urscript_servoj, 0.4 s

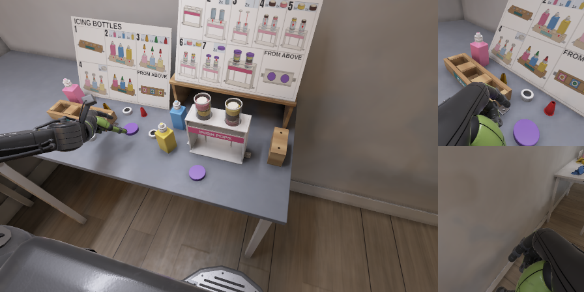R joints 43 78 -36 114 40 -77 116, 519 -452 1048, 57 19 -80, 32 -95 0, 26, tips 15 18 124, 15 75 126, 6 43 74, -10 40 66, -21 39 59. L joints 40 84 -73 100 8 -32 148, 491 500 855, 58 -31 -76, -48 -88 0, 52, tips 15 -1 124, 15 -92 125, 6 -43 74, -10 -40 66, -22 -39 59. Torso joints 432. Base. Head 15 52. Camera 93 20 1393, 59 16 -79, 26 -96 0
servoj([0.7456, 1.3611, -0.6234, 1.9887, 0.6961, -1.3496, 2.0320]) # right
rq_move(186) # right
set_thumb([0.015, 0.018, 0.124]) # right
set_index([0.015, 0.075, 0.126]) # right
set_middle([0.006, 0.043, 0.074]) # right
set_ring([-0.010, 0.040, 0.066]) # right
set_little([-0.021, 0.039, 0.059]) # right
servoj([0.6913, 1.4634, -1.2819, 1.7379, 0.1388, -0.5629, 2.5835]) # left
rq_move(117) # left
set_thumb([0.015, -0.001, 0.124]) # left
set_index([0.015, -0.092, 0.125]) # left
set_middle([0.006, -0.043, 0.074]) # left
set_ring([-0.010, -0.040, 0.066]) # left
set_little([-0.022, -0.039, 0.059]) # left
set_torso([0.432])
set_base([0.000, 0.000, 0.0000])
set_head([0.2680, 0.9156])

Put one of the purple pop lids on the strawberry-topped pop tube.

servoj([0.7832, 1.3616, -1.3839, 1.6271, 0.1136, -0.5528, 2.5997]) # left
rq_move(134) # left
set_thumb([0.015, -0.003, 0.124]) # left
set_index([0.015, -0.089, 0.125]) # left
set_middle([0.006, -0.044, 0.074]) # left
set_ring([-0.010, -0.040, 0.067]) # left
set_little([-0.021, -0.039, 0.059]) # left
set_base([0.000, 0.000, 0.0002])
set_head([0.2705, 0.9141])
